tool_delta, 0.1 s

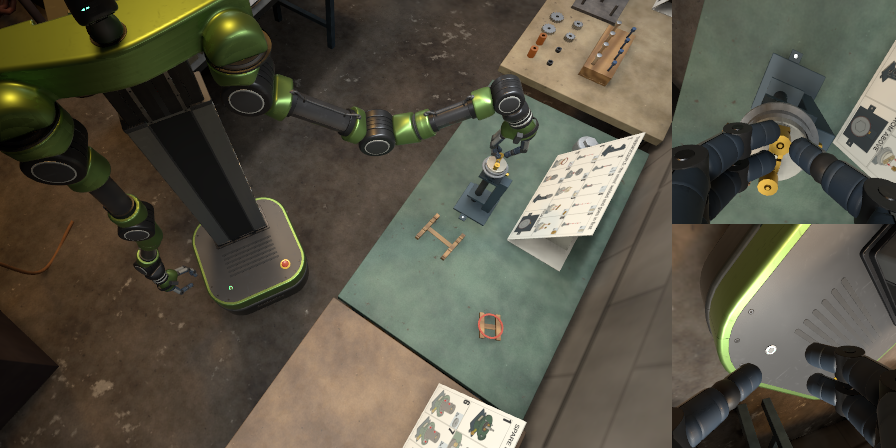R -644 1638 464, 47 84 26, 22 -40 89, 29, tips 0 -24 145, 12 23 147, -12 23 146. L 477 1013 669, 0 100 0, 96 0 -29, 7, tips 0 12 145, 12 -11 147, -12 -12 146. Base. Camera 2042, -2 92 40, 100 2 0

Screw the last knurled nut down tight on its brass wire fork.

R500500500500500500499i500500500m500500500 L499500489500500500502t500503499i500498499m500499500 B500500500
